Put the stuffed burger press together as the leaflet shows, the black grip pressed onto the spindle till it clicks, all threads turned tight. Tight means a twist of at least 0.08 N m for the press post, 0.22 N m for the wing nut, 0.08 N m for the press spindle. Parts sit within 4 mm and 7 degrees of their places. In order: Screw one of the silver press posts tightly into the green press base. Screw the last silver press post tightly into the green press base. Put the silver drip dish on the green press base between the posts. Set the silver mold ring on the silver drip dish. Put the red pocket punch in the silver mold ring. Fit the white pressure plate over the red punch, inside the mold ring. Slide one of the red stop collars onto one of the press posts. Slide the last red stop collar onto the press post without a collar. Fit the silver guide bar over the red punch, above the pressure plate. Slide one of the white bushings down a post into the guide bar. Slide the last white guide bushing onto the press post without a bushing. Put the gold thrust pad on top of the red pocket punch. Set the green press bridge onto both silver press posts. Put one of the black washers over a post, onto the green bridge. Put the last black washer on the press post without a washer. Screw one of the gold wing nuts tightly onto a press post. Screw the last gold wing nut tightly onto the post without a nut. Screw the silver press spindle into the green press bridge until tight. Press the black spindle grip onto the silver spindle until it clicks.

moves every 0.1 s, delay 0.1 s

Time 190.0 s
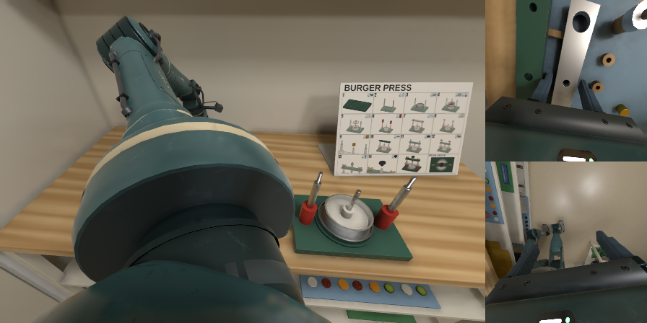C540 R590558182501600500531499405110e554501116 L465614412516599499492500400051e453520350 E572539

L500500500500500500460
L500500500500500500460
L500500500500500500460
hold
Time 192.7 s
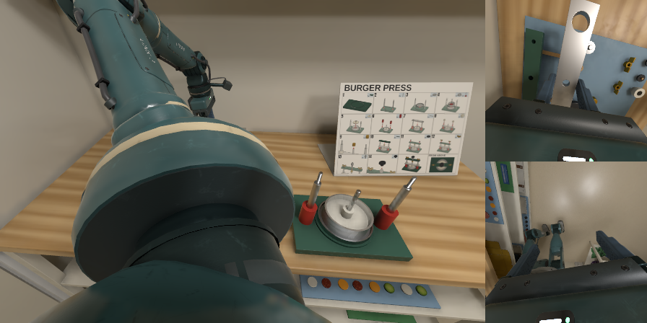C540 R590558182501600500531499405110e554501116 L476591403516599500492501400040e452501340 E572539

L539484467
L538485467
L539485468
L539486468500499499500
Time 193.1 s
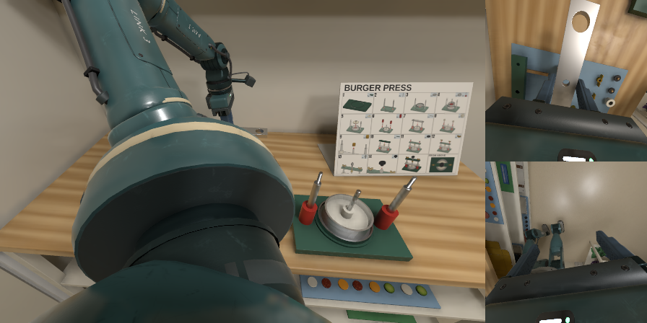C540 R590558182501600499531499405110e554501116 L493584389516599499492501400040e456490333 E572539

L538486468e501491490
L538486468e492501495
L538485469e491505500
L539485468e493508505
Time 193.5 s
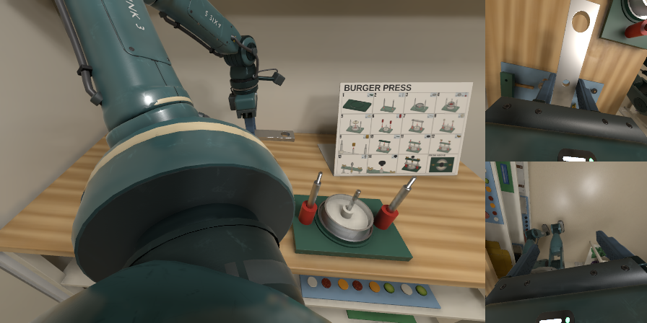C540 R590558182501600500531499405110e554501116 L510578375516599500493501400040e457485329 E572539

L538486468e496511509
L538486468e499514514
L538486468e505513517
L539485468e512511518
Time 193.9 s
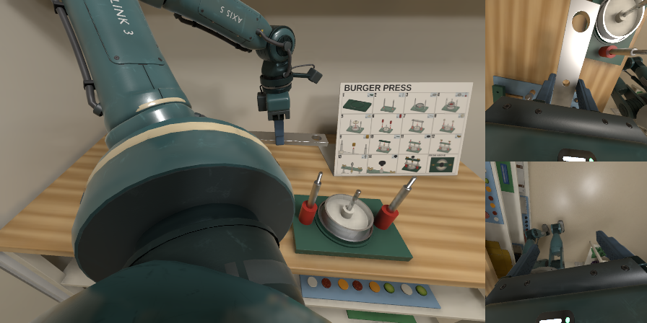C540 R590558182501600500531499405110e554501116 L527572361516599500493501400040e456489332 E572539

L538486468499499500500e521504514
L538486468e528494508
L539486468e533489505
L540488467e535494507
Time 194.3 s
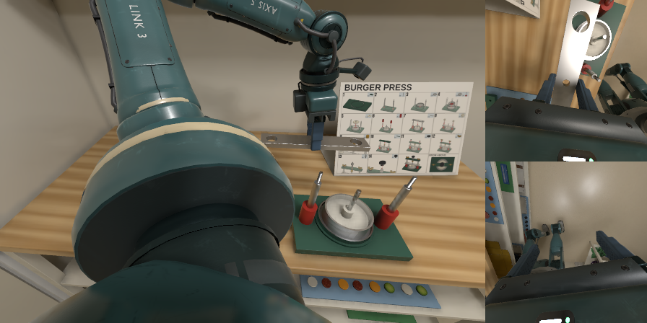C540 R590558182501600500531499405110e554501116 L544566346515599499493500400040e465490338 E572539

L539493468e537495506
L537503469e539498506
L532512473e538503507
L521515483e525508509
